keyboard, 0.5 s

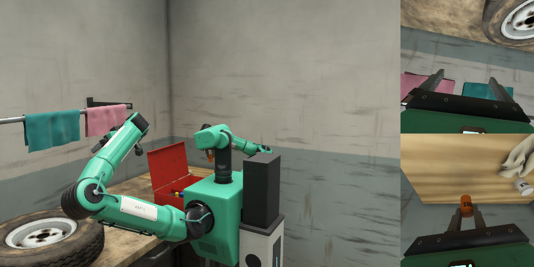R 60 500 1994, 14 86 49, -96 0 28, 27. L -391 271 1252, -73 50 46, -53 0 -85, 110. Base. Camera 656, 0 17 98, 100 2 0

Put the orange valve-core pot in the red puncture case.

R> d1 r2 s78 e10 x3
